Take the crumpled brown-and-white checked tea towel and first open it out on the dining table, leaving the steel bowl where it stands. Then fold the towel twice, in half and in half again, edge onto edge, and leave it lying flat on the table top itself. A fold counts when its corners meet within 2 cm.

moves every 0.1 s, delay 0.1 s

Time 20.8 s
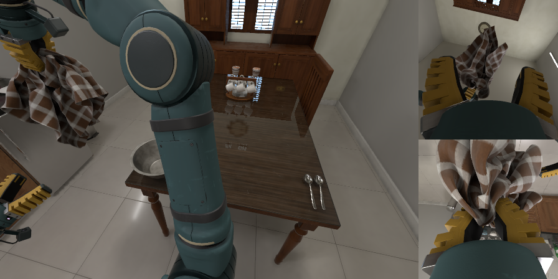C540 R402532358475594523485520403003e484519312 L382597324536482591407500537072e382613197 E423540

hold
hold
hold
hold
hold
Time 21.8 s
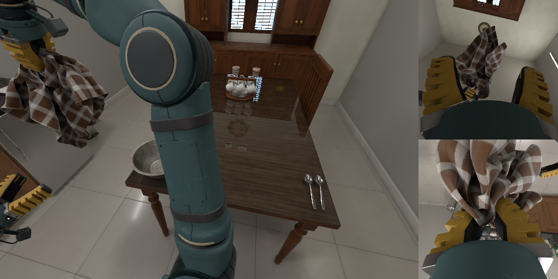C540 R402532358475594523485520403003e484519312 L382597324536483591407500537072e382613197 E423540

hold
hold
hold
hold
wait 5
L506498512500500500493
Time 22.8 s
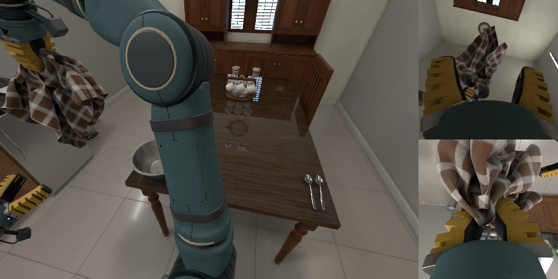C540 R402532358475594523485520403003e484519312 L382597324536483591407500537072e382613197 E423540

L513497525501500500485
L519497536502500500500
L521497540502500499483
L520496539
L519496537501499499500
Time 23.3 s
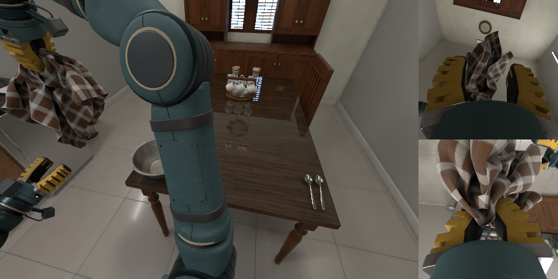C540 R402532358475594523485520403003e484519312 L391595341537480591407500537052e385614214 E423540

L515495532
L512495528
L509494525
L509495523
L506497515500500500500
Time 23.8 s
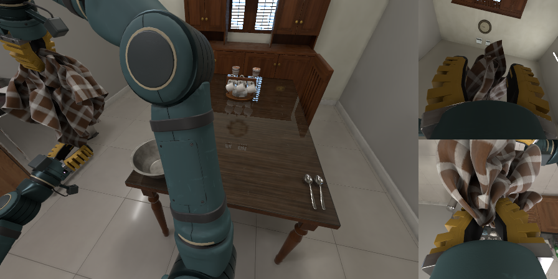C540 R402532358475594523485520403003e484519312 L397593355536479591407500537052e390613226 E423540

hold
hold
L500500499500500500460
L500500500500500500460
L500500500500500500460
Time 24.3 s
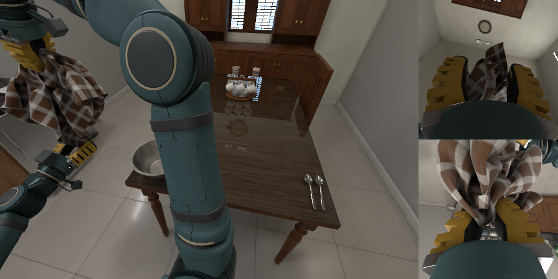C540 R402532358475594523485520403003e484519312 L398592358536479591407500537052e391612230 E423540

hold
L500500500500500500460
L500500500500500500479
hold
hold
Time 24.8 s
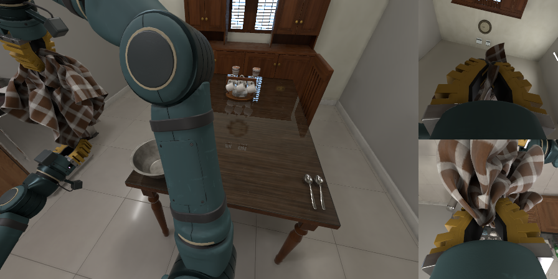C540 R402532358475594523485520403003e484519312 L398592358536479591407500537001e391612230 E423540

hold
hold
hold
R500503500496498502500 L493494487494500502500
R501507500494497503500 L486488473488500505500
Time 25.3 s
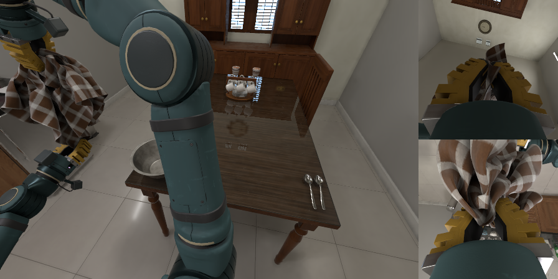C540 R402532358474594521486517403003e485519311 L398592356536483591407500537000e390609228 E423540

R501509500495498502500 L480484462484500506500
R501510500 L480485460482500507500
R501512501 L479484461482500507500
R501512500 L480482463482500507500
R501512499 L483479467482500508500
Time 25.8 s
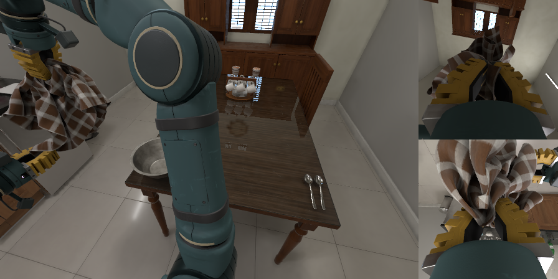C540 R403538358472595516487513402003e487518312 L386583336536515592407500536000e387576209 E423540

R501513499500501501500 L485475471482500508500
R501515500 L487473474482500508500
R501516500 L488471477483500509500
R500517499 L488468479483499510500
R500517498500501500500 L490467482483499509500
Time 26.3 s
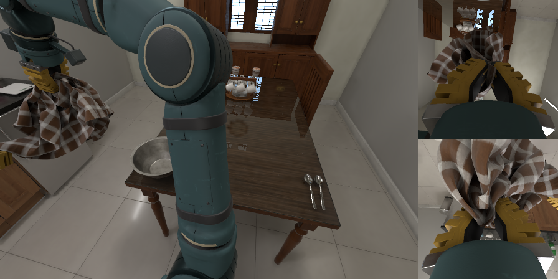C540 R403546358471594516486513402003e491518311 L379569322530549582407496536000e399550205 E423540

R501518498 L492464484483499509500
R501519498499501500510 L493464485483499510500
R501518499499500500509 L493465486484499510500
R501515499500500500520 L493468486485499509500
R501509500 L494477490489500508500
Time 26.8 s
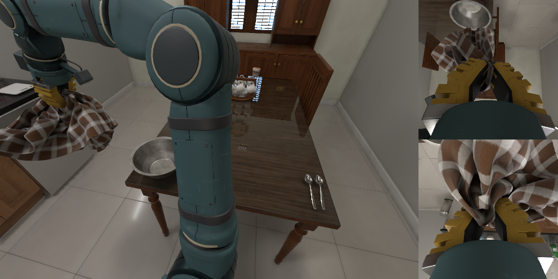C540 R403555357471594516485512402003e492518311 L375551314518573566407491536000e409541213 E423540

R500504500500501500538 L496486493493501506500
R501501501 L497493495495500504500
R501500502500500500517 L497495495496500503500
R501500502 L498495495497501504500
R501503503500499500512 L497495493497501505500
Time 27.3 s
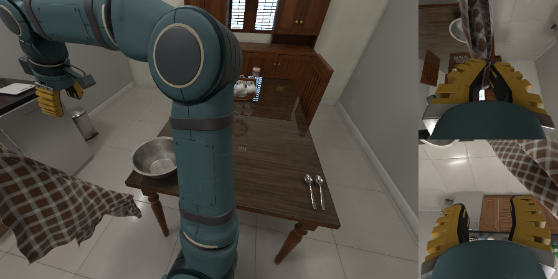C540 R404557357471594516484512402055e493518311 L373545310511581557408486537000e413541221 E423540

R501508504499498501500 L494494489497501506500
R500514505499497502500 L492494485496502507500
R500527508499496503500 L487493476493503511500
R500539509498494503500 L483492468491503514500
R499547508498492504500 L481491464491504515500
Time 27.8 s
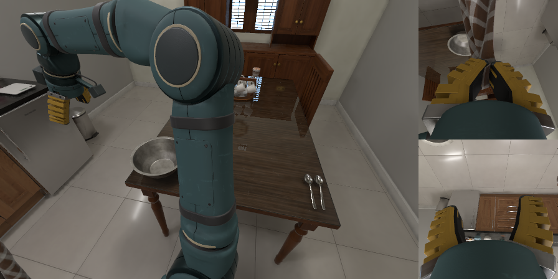C540 R404568361467594512491509401068e493518312 L367541299497588548414474543000e415537218 E423540

R497550505498492505503 L481492463490505515500
R495553498498492505500 L481493463490505514500
R493552490498492505500 L482495466491505512500
R490551483499493505500 L484497469492506510500
R488548478499493505500 L486498473492506508500
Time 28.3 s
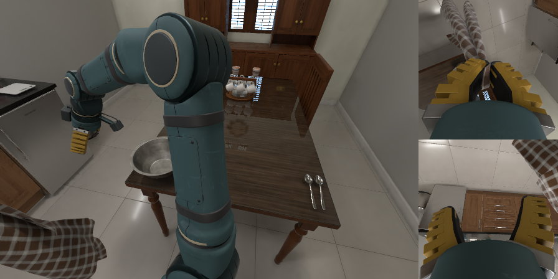C540 R401593359458591504504506400072e489519314 L358538283481591536425463555000e417533211 E423540

R488546475500494505500 L487499475493506506500
R488547473500494504500 L488499476493506505500
R488546472499494504500 L489499476493506505500
R487545472499493504497 L489499477494506505500
R487546473498492505500 L489500478494506505500
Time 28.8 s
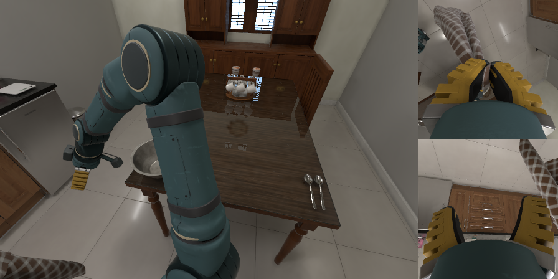C540 R395619346451587498515506401072e480523319 L351537269474593526436463568000e417532205 E423540

R488545473496492506497 L488500478494505505500
R490540477495493508500 L490499480494505505500
R491534480495494509500 L492499483495504504500
R494519489497496507500 L495500490497503502500
R497506496 L498500496499501501500
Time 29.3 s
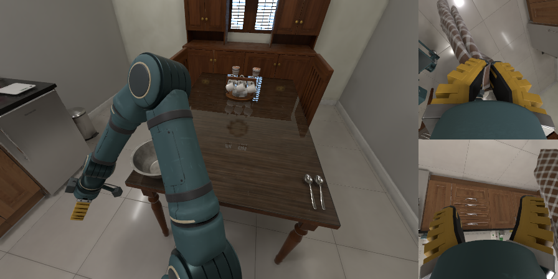C540 R389640333442580485527502404070e473536336 L345537259468593520446465576000e417531200 E423540

hold
hold
hold
E508502
E532506
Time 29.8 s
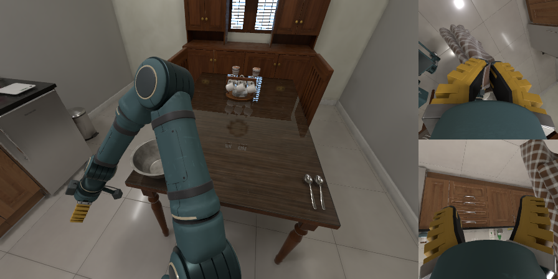C540 R389640333440579485527502404070e475539339 L345537259468593520447465577000e417530200 E423540

E564511
E593516
E605519
E596517
E567512
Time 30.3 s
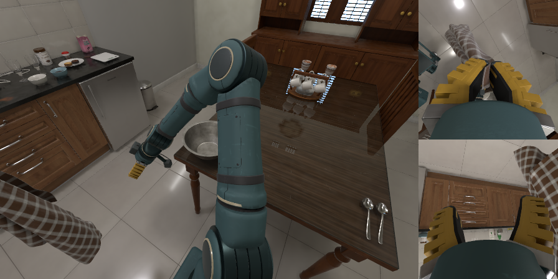C545 R442639369440579511484502401070e523537339 L371536320479593531484465592000e412529236 E448545

hold
hold
hold
hold
hold
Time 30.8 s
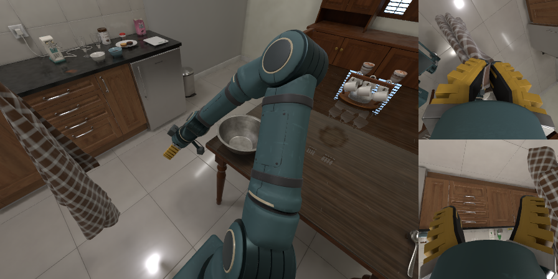C546 R459638375441579519472502404070e536537335 L383535335483593534495465594000e413528247 E455546

hold
hold
hold
hold
hold
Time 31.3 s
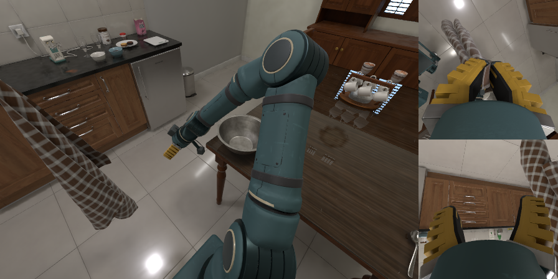C546 R460638375441579519472502404070e536537335 L383535335483593534495465594000e413528247 E455546

hold
hold
hold
hold
hold
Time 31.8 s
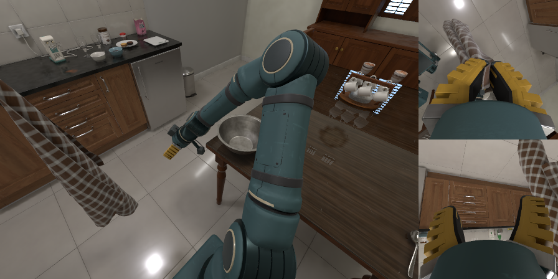C546 R460638375441579519472502404070e536537335 L383535335483593534495465594000e413528247 E455546

hold
hold
hold
hold
hold
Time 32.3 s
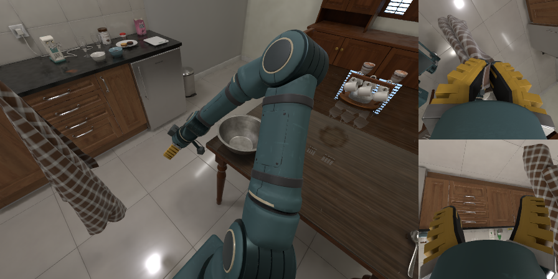C546 R460638375441579519472502404070e536537335 L383535335483593534495465594000e413528247 E455546

hold
hold
hold
hold
hold
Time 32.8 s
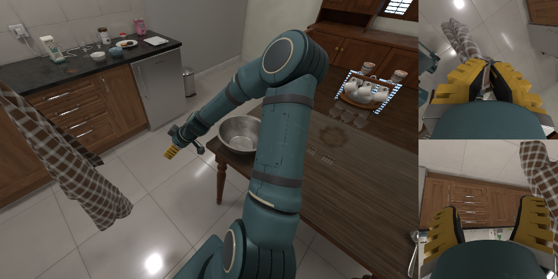C546 R460638375441579519472502404070e536537335 L383535335483593534495465594000e413528247 E455546

hold
hold
hold
hold
hold
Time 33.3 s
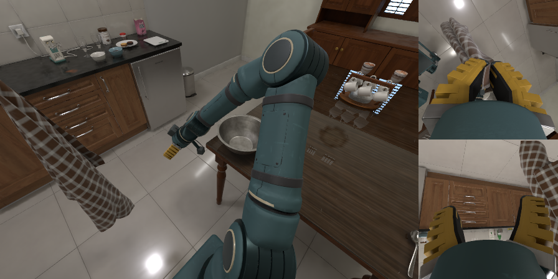C546 R460638375441579519472502404070e536537335 L383535335483593534495465594000e413528247 E455546

hold
hold
hold
hold
hold
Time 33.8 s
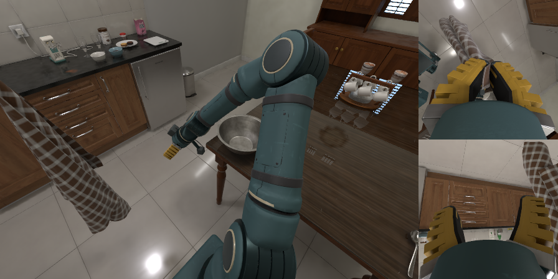C546 R460638375441579519472502404070e536537335 L383535335483593534495465594000e413528247 E455546

hold
hold
hold
hold
hold
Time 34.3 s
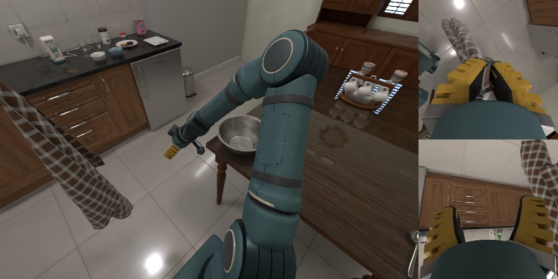C546 R460638375441579519472502404070e536537335 L383535335483593534495465594000e413528247 E455546

hold
hold
hold
hold
hold
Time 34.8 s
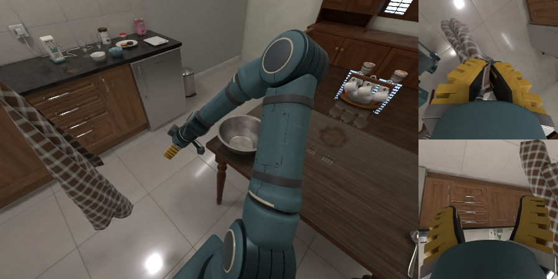C546 R460638375441579519472502404070e536537335 L383535335483593534495465594000e413528247 E455546

hold
hold
hold
hold
hold
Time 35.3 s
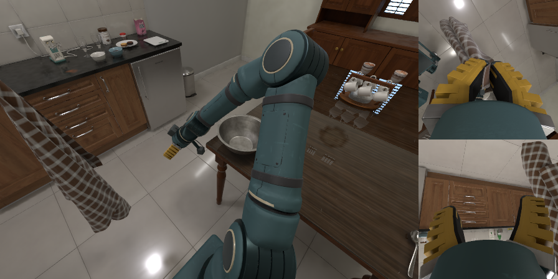C546 R460638375441579519472502404070e536537335 L383535335483593534495465594000e413528247 E455546

hold
hold
hold
hold
hold
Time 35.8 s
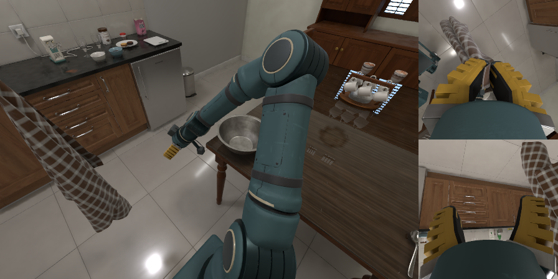C546 R460638375441579519472502404070e536537335 L383535335483593534495465594000e413528247 E455546

hold
hold
hold
hold
hold
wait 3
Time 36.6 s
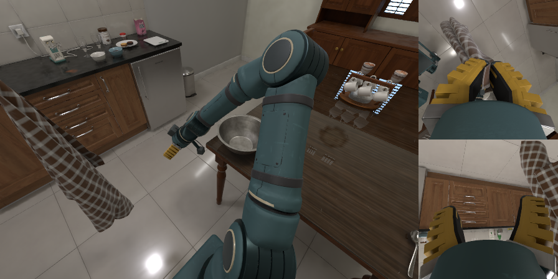C546 R460638375441579519472502404070e536537335 L383535335483593534495465594000e413528247 E455546

hold
hold
hold
hold
hold
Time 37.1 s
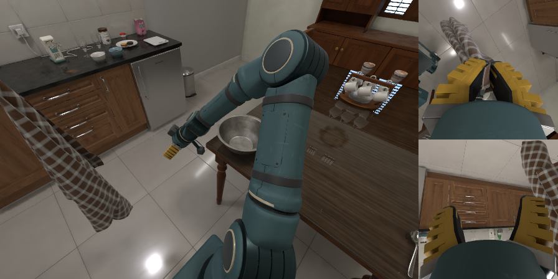C546 R460638375441579519472502404070e536537335 L383535335483593534495465594000e413528247 E455546

hold
hold
hold
R495505495500499496500 L500500500499504501500
R490510491501498491500 L499500500499507502500
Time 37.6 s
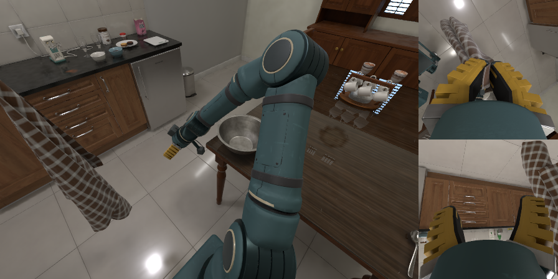C546 R460638375441579519472502404070e536537335 L383535335483593534495465594000e413528247 E455546

R486512489502497489500 L497500500498508503500
R485513488503497490497 L497500500498509504500
R486514487503497492500 L500500501498510504500
R486514487503496495496 L499500501498510503500
R485514486502494497500 L498500500498510503500
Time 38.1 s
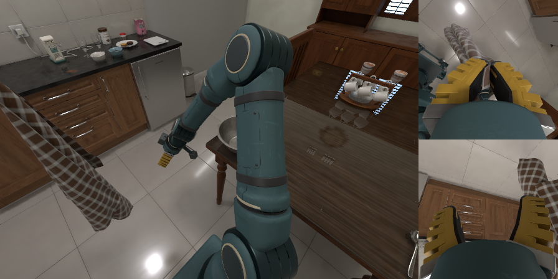C546 R453645369454587519478509403070e516533333 L383535335483593533512468594000e413529247 E455546

R485514487501493499500 L498501500498509504500
R485514487500492501500 L499501500498509504500
R485514487499491502497 L499500501498510504500
R485514487498491503500 L499500501498510503500
R484514487498491504500 L499501500498510503500
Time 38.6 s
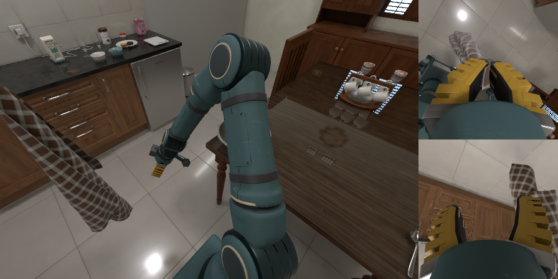C546 R445652362453587514491511401065e511539339 L382536336483593533531473591000e412530248 E455546

R485515487499490503500 L498500500498510504500
R485514487499490501500 L499500500499509504500
R485514487498489500500 L499500500499509503500
R487512489496489499497 L498500500498508503500
R489510490494488498500 L499500501498508503500
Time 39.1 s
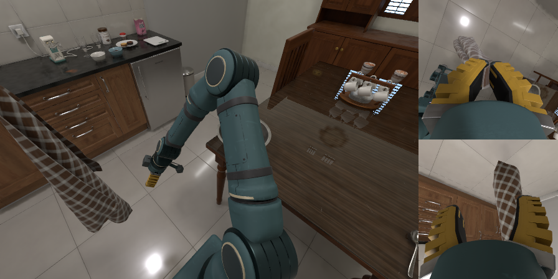C546 R436660356448586502509508401065e508548346 L381536336483593533548478585000e412530248 E455546

R490509492492486497500 L500500501499507502500
R491508492491487500500 L499500499499505502500
R493507493492490505500 L499500499499504502500
R495506495493494511500 L500500501499504501500
R496505496494497515500 L500500501499503501500
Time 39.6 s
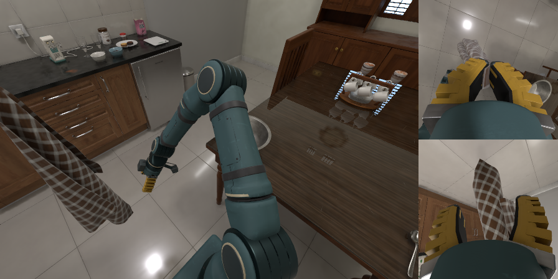C546 R431665351448583478532495405064e508559352 L381536336482593533559483579000e411531249 E455546

R495504496494499517500 L499500500499503501500
R495503496495499518497 L500500500500503501500
R495504497495499518500 L500500500500503501500
R495505496495499518500 L500500500499503501500
R492507494496498516500 L499500500499505502500
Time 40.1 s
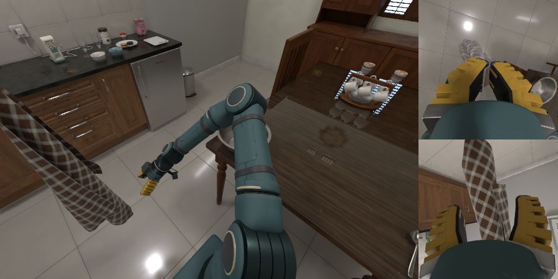C546 R428667349429563470536496407064e525579360 L380536336483593533563484576000e411531249 E455546

R489510490497496513500 L499500500499507503500
R490509491499496509500 L498500499499506503500
R495505495 L499500500499503501500
hold
hold
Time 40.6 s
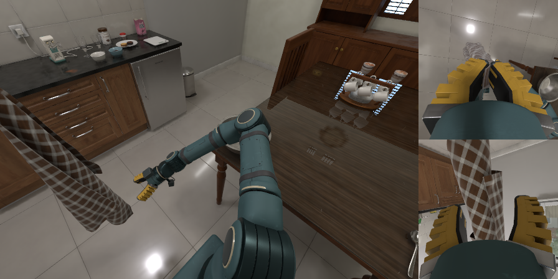C546 R424671345419547464541500409062e533599362 L380536336482593533570488570000e411531249 E455546

hold
hold
hold
hold
hold
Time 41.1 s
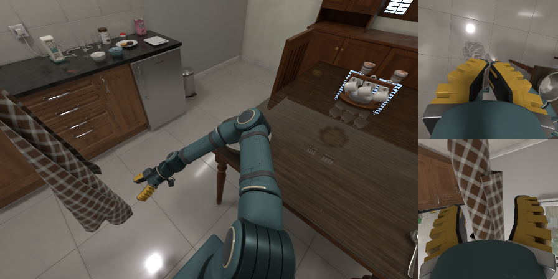C546 R424671345419547464541500409062e533599362 L380536336482593533570488570000e411531249 E455546

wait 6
R496502502499495501497 L499500499500502501500
R492504503498491502500 L499500498499505502500
R489505504497488502500 L498500498499506502500
R490504504497488502496 L498500499499505502500
R490504504498489503500e478505501 L499499499499505502500
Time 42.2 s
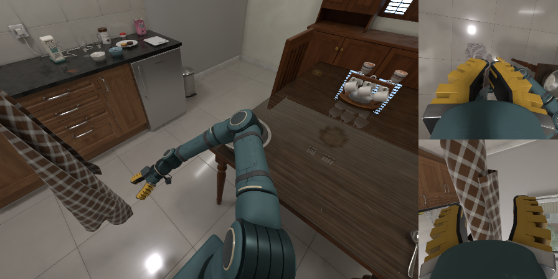C546 R421672347424544452553499415058e527601362 L379536336482593533575491566000e410531248 E455546

R491505503498489503497e479506500 L499499498499505501500
R490504504498489502500e477511500 L498500498499505501500
R490504504498489502497e478512499 L498500498499506502500e498501499
R490505504498489503500e476513498 L499500499498506502500
R490504504498489503497e475513497 L500499499499505502500
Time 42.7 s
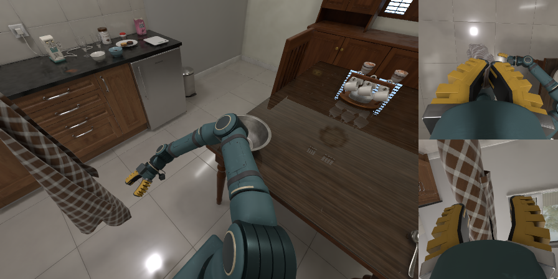C546 R416674349434538435569499428054e515605363 L379536335482593533581495558000e410531248 E455546

R491505504498489502500 L499500499499505502500
R490504504498489502497 L498500498499505502500
R490504503498489503500 L498500498499505502500
R491504503498489503500 L499500498499505502500
R494503502
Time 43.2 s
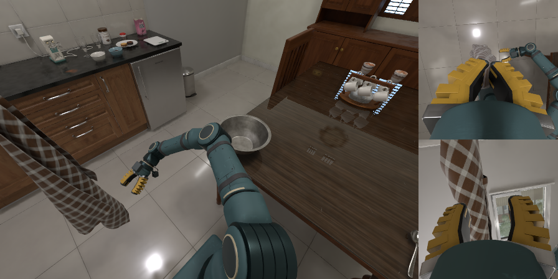C546 R410677351449531420584500446051e499615360 L378536334482593533587499549000e409531247 E455546

R498501501499498500500 L500500500
R500500500
R500500500
hold
hold
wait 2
